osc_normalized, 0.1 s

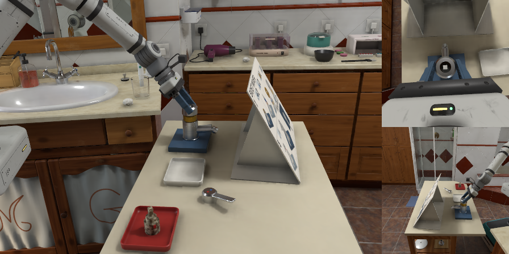R 723 135 135, 57 -17 -80, -29 -96 0, 51. Camera 589 -966 533, 11 91 -39, 99 -14 -4

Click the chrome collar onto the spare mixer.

[0.001, -0.002, -0.018, 0.000, 0.000, 0.000, 0.25]
